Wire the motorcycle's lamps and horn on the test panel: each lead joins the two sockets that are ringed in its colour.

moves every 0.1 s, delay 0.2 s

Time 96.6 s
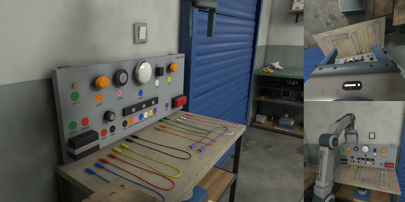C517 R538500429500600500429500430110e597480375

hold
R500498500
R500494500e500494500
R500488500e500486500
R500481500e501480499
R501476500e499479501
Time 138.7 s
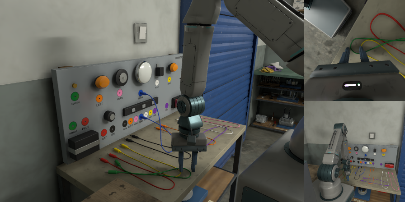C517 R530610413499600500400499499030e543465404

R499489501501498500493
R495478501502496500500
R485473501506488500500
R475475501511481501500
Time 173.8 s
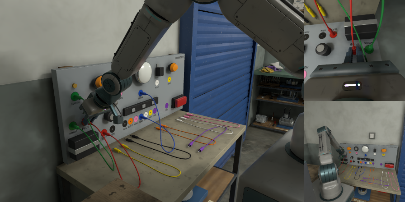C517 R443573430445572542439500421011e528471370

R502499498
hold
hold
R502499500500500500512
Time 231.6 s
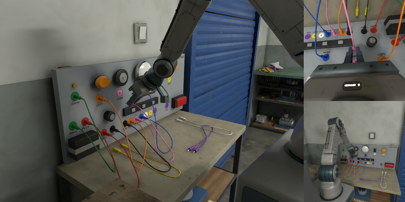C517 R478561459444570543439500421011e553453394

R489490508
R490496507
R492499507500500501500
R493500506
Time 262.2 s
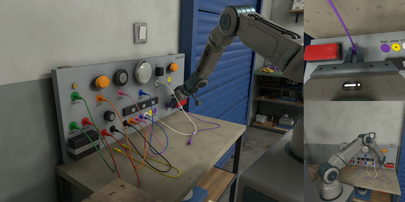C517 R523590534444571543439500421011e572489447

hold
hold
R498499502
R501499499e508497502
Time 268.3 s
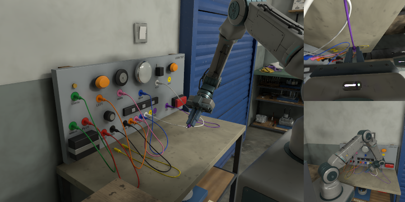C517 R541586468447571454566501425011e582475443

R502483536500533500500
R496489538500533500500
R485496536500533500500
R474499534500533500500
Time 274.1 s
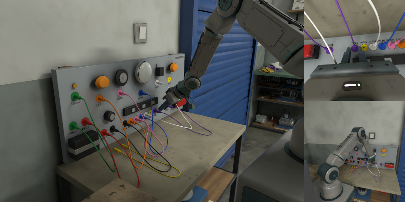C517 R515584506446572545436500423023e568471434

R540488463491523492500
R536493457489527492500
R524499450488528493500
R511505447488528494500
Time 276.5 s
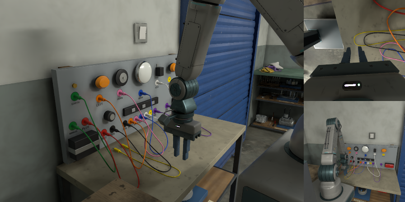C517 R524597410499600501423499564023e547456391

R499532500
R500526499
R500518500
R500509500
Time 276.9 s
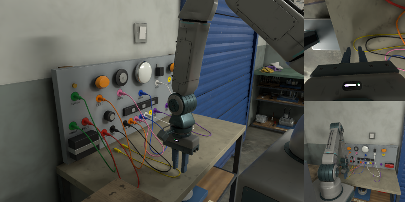C517 R524610410500600500423500564023e539466397

R500503500
hold
R500500500499500500477
hold
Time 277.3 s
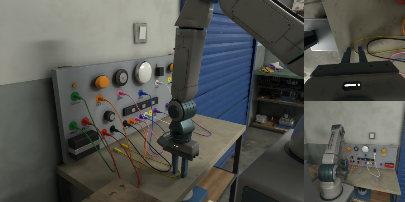C517 R524612410500600501423499564023e538468399

hold
hold
hold
hold
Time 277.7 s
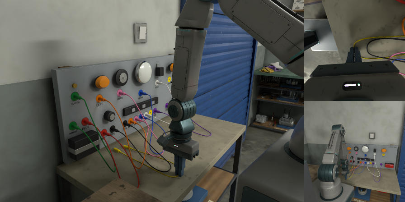C517 R524612410500600500423500564002e538468400

R500489500
R500477500
R499466501500499500500
R498461504501497500500
R496456506500495500500
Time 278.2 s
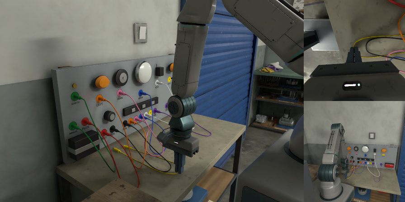C517 R524606410499600500423500564002e543461395

R496453507500494500500
R495452508500494500500
R494452508500493500500
R494451508500492500500
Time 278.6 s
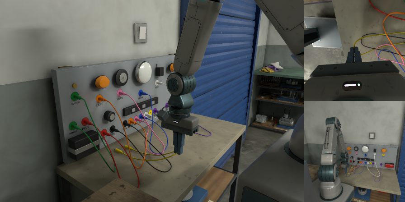C517 R522587412499600500418499558002e555449386

R495451509500490499500
R495452509500487499500
R494452508500484500500
R494452508500480500500
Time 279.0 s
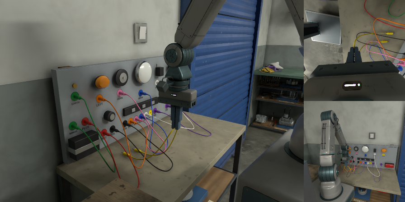C517 R520567416499600500412499547002e568441380

R495451507500477500500
R494452507500474499500
R494452507500473499500
R494452507500473500500
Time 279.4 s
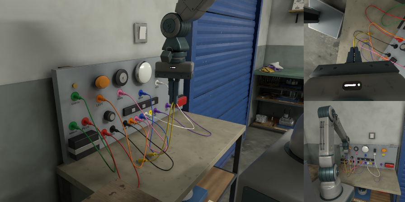C517 R517546419499600500402499518002e579437378

R494451506500473500500
R495453506500474500500
R494457506500475500500
R495466504500480500500
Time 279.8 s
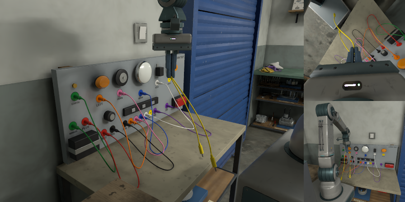C517 R515526422499600501402499479002e585436377

R497475503500486500500
R499487502500493500500
hold
R500500500
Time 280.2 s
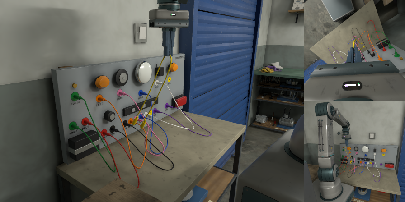C517 R514513423499600500411499454002e586435376

hold
hold
hold
hold
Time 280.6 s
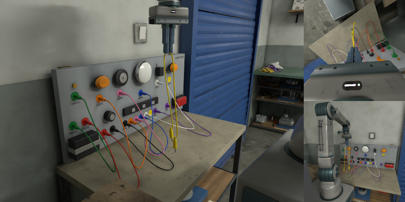C517 R514512423499600500411499454002e586435376

hold
hold
hold
hold
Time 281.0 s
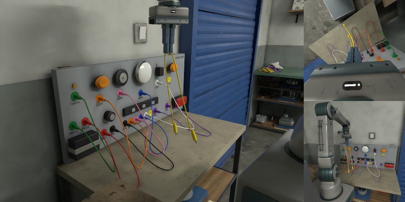C517 R514512423499600500411499454002e586435376

hold
hold
hold
hold
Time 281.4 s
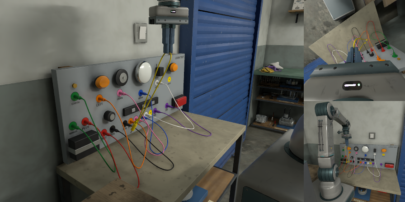C517 R514512423499600500411499454002e586435376

hold
hold
hold
hold
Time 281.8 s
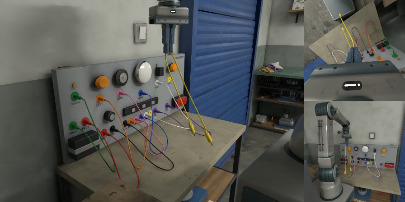C517 R514512423499600500411499454002e586435376

hold
hold
hold
hold
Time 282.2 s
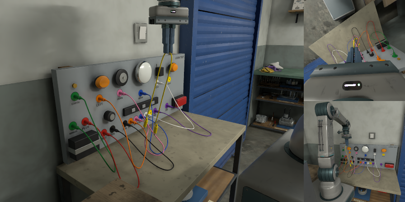C517 R513512423499600500411499454002e586435376

hold
hold
hold
hold
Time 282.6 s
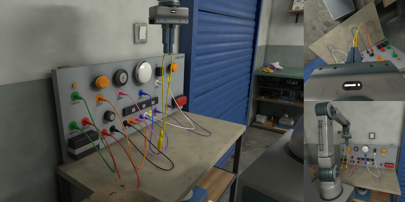C517 R514512423499600500411499454002e586435376

hold
hold
hold
hold
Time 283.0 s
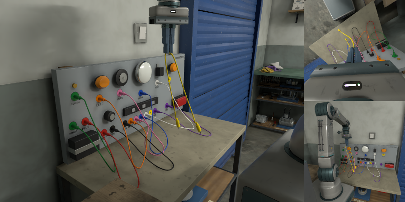C517 R514512423499600500411499454002e586435376

hold
hold
hold
hold
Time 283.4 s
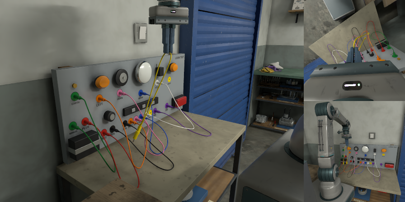C517 R513512423499600500411499454002e586435376

hold
hold
hold
hold
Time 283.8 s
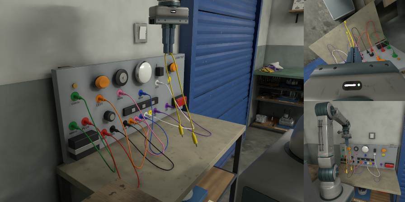C517 R514512423499600500411499454002e586435376

hold
hold
hold
hold
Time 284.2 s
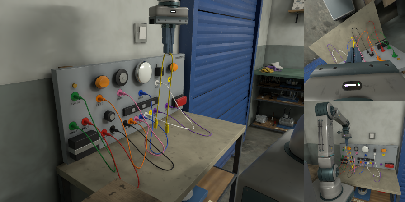C517 R514512423499600500411499454002e586435376

hold
hold
hold
hold
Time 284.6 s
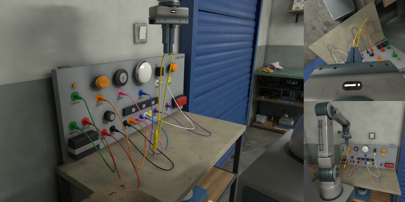C517 R514512423499600500411499454002e586435376

hold
hold
hold
hold
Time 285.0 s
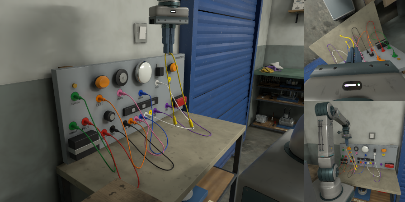C517 R514512423499600500411499454002e586435376

hold
hold
hold
hold
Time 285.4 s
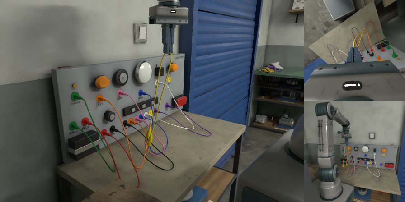C517 R514512423499600500411499454002e586435376

hold
hold
hold
hold
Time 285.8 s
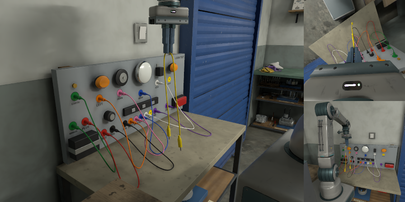C517 R514512423499600500411499454002e586435376

hold
hold
hold
hold
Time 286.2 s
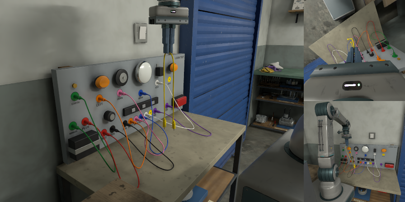C517 R514512423499600500411499454002e586435376

hold
hold
hold
hold
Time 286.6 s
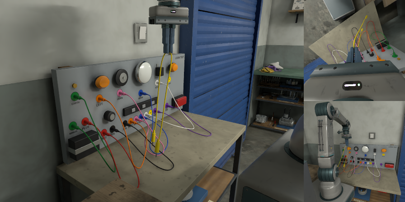C517 R514512423499600500411499454002e586435376

hold
hold
hold
hold
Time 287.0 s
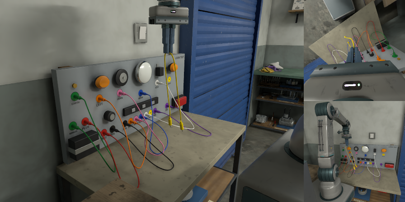C517 R514512423499600500411499454002e586435376

hold
hold
hold
hold
